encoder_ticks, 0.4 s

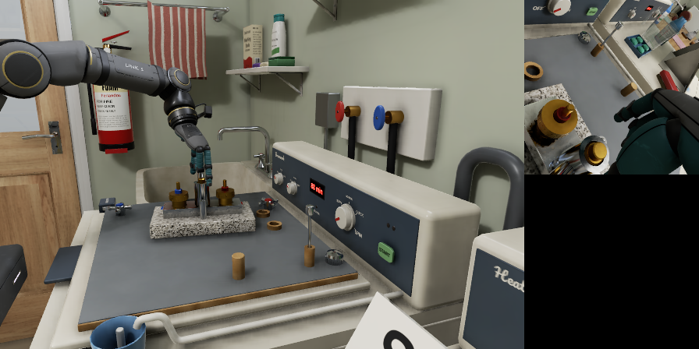R joints -27 41 6 61 -37 90 115, 536 164 132, 3 5 -100, 19 -98 -4, 60, tips 12 -11 103, 13 88 104, 5 36 62. Torso joints 578. Base. Camera 414 -615 335, 31 92 -25, 95 -32 0
1744,2510,2118,2747,1629,3074,3362,60,12,-11,103,13,88,104,5,36,62,578,0,0,2048

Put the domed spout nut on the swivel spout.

1792,2540,2119,2671,1597,3071,3155,36,13,6,105,13,69,106,5,36,62,578,0,0,2048
